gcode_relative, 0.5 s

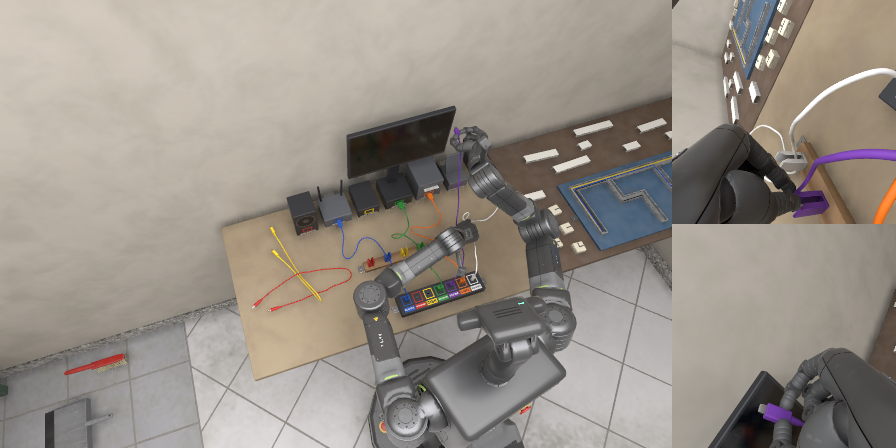R 609 -334 426, 93 17 -33, 15 -99 -8, 2, tips 16 34 106, 19 58 108, 6 45 63, -10 43 56, -22 42 51. L 434 -297 82, 45 -9 -89, 22 98 1, 0, tips 15 -40 126, 16 -54 126, 6 -45 63, -10 -43 56, -22 -41 51. Base. Camera 17 371 1461, 43 -21 -88, -50 -87 -4

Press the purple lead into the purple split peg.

T1 G91 G1 X5.6 Y-1.0 Z-74.8 A-0.7 B6.3 C-2.1 S0.1
T2 G91 G1 X1.2 Y-1.8 Z-43.3 A0.5 B1.6 C0.3 S0.5
